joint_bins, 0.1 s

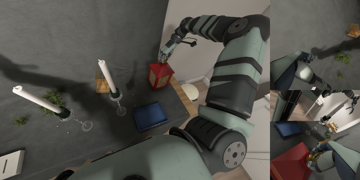R joints 130 39 8 67 -5 -79 -116, 509 -360 239, 0 0 -100, -15 99 0, 20, tips 13 23 104, 20 55 105, 5 56 105, -9 36 47. L joints 167 40 -39 42 -64 -76 0, 419 552 520, 0 0 -100, -98 19 0, 81, tips 13 10 103, 18 -89 104, 3 -90 105, -11 -90 102. Torso joints 769. Base. Head -20 59. Camera 117 -23 686, 48 -18 -86, -34 -94 0

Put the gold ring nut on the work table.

117 119 127 111 114 107 112 15 128 128 128 128 128 128 128 128 128 128 128 128 128 128 128 128 128 128 128 255 128 128 128 128 128 128 128 128 128 128 128 128 128 128 128 128 128 128
